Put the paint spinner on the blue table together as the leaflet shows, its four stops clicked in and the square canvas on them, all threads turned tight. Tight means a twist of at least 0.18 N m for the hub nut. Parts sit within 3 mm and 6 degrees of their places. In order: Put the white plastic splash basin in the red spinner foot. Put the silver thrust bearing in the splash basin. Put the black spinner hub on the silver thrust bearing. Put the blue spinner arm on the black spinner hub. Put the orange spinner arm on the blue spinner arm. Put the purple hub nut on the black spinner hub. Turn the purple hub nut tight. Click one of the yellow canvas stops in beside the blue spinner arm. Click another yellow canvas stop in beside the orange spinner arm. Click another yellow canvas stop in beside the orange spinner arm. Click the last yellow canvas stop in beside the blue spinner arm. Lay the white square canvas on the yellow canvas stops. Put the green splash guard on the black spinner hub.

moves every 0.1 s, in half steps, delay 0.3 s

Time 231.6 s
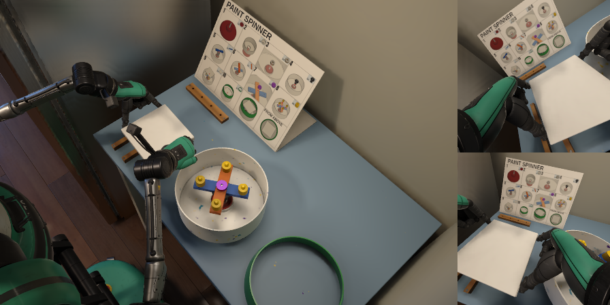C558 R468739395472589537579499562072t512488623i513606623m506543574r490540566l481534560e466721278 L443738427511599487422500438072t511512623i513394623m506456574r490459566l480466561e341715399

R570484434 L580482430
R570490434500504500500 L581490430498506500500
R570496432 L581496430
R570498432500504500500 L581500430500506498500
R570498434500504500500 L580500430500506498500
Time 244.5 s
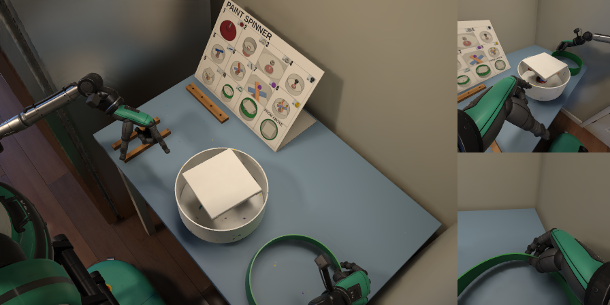C558 R575759322494585552598495519000t515540624i528551624m504556625r488556622l473552609e481706251 L447733392512577437402500482072t515512623i515394624m506456574r490459566l480466561e342720391

R498482500t510535482i501485493
hold
hold
hold
R495464505500498502500e505486487
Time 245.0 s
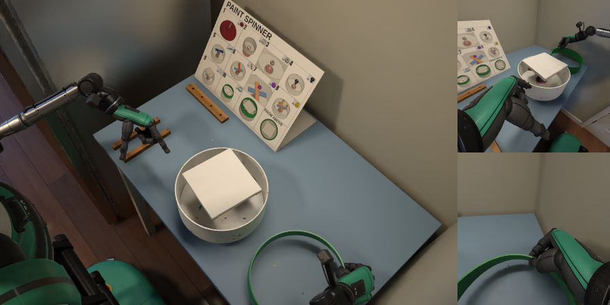C558 R575752322494585552598495519000t511540624i517553624m504556625r488555621l473552609e481705249 L447733392512577437402500482072t515512623i515394624m506456574r490459566l480466561e342720391

R488430511t512536481i503486494e509478476
R482406514498496502500e510474478
R479400517e512472481
R481392516499496504500
R481394516499494504500
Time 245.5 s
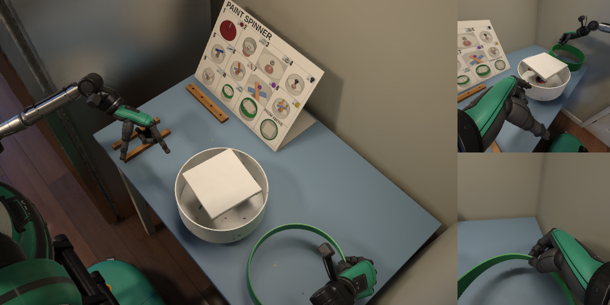C558 R573741324493585552598495521000t513540624i520553624m504556626r488555621l473552609e483702245 L447733392512577437402500482072t515512623i515394624m506456574r490459566l480466561e342720391

R483390518
R481392518500496502500
R479392519501494504500
R476396523499494504500t511535481i499485493m500488494r500497499
R466406534498492502500
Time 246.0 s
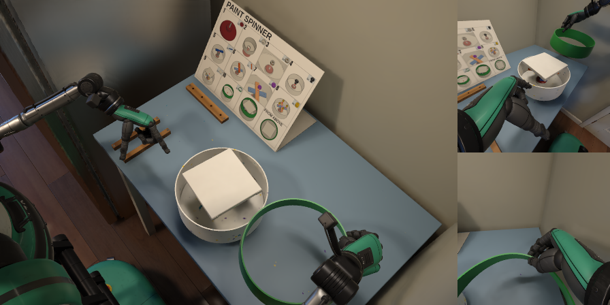C558 R568712329491585551597496524000t513540624i521553625m504556625r488555621l473552609e487694243 L447733392512577437402500482072t515512623i515394624m506456574r490459566l480466561e342720391

R455420548499490504500
R441442561499488504500
R433466573499486504500
R430490578499484504500
R428506578499484506500
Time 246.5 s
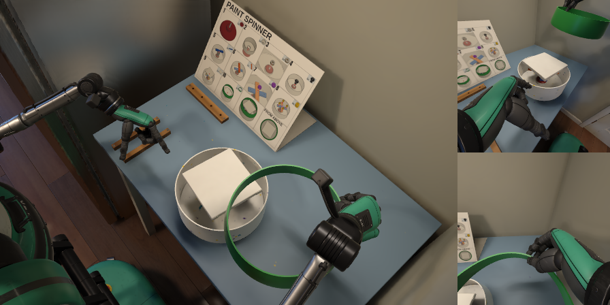C558 R557689340485586550595498531000t516540625i525552625m503556625r488555621l473552609e492688250 L447733392512577437402500482072t515512623i515394624m506456574r490459566l480466561e342720391

R430520578497484507500
R436530577499486504500
R442544575499488504500i495485492
R448558572499488504500
R457568566499490504500
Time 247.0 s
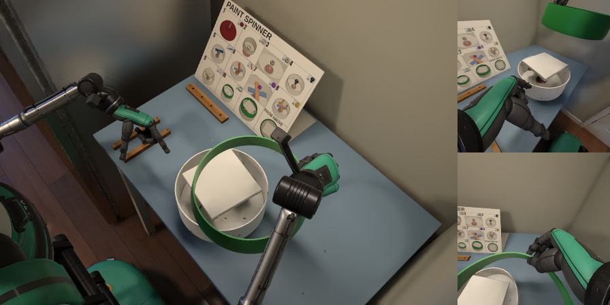C558 R539692361476586546590501544000t516540625i525552625m503556625r487555621l473552609e493692262 L447733392512577437402500482072t515512623i515394624m506456574r490459566l480466561e342720391

R464576561498492502500
R469582557498494502500e483524528
R473582555498494502500
R477572546500494502500
R479558539500496502500t509536481i495484492m502487493r501496499
